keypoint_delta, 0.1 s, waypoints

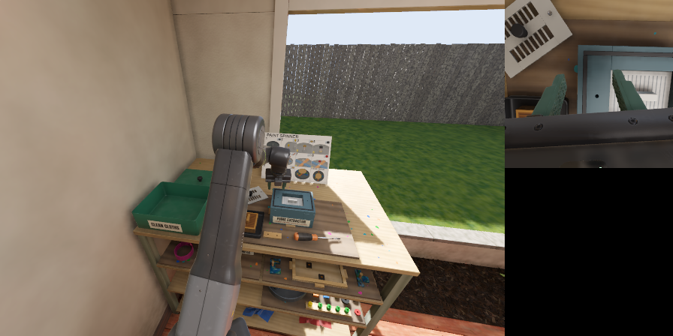R 117 570 763, 3 93 36, 100 -1 -6, 56. Camera 1577, 0 52 86, 100 0 0

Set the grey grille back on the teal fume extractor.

R421506554488499490488500510
